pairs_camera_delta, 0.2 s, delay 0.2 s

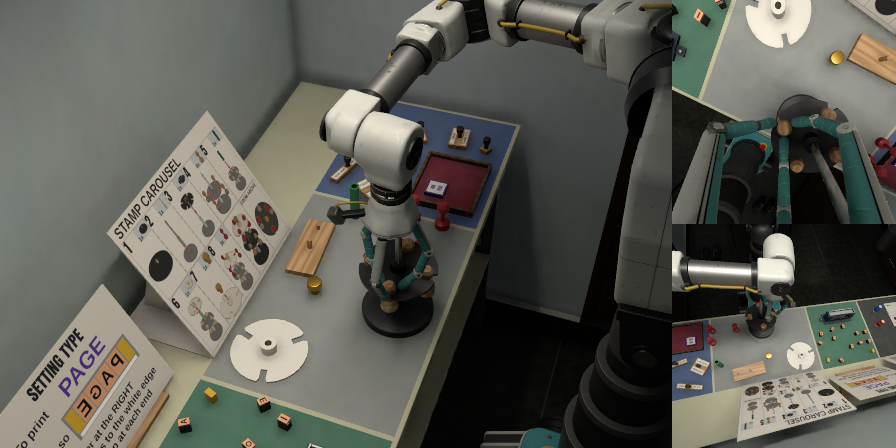R 87 99 1354, 4 71 70, 40 -66 64, 26, tips 0 -20 199, 18 9 199, -16 9 199. Base. Camera 1140, -4 -71 -70

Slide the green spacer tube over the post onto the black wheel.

position x=-12 y=-27 z=-29 rotation rx=-0.1 ry=-0.4 rz=-0.4 grip=+12 thumb thumb_x=+0 thumb_y=-5 thumb_z=+1 index index_x=+4 index_y=+4 index_z=+1 middle middle_x=-7 middle_y=+5 middle_z=+1
